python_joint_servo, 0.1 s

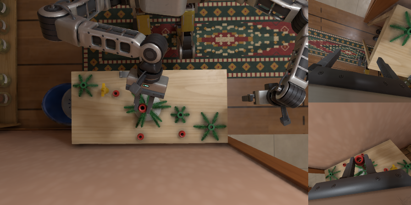R joints 140 25 -99 97 -92 95 84, 481 -117 1099, 70 -24 -67, -31 -95 0, 28. L joints 110 53 -90 83 -79 107 -148, 476 318 923, 0 0 -100, 0 -100 0, 110. Torso joints 221. Camera 478 -62 1836, -1 -2 -100, 7 100 -3
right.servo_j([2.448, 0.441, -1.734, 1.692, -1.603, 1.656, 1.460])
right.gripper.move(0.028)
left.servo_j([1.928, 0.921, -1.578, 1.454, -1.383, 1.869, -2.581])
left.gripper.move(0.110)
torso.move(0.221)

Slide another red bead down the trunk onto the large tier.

right.servo_j([2.429, 0.452, -1.743, 1.736, -1.620, 1.642, 1.497])
right.gripper.move(0.000)
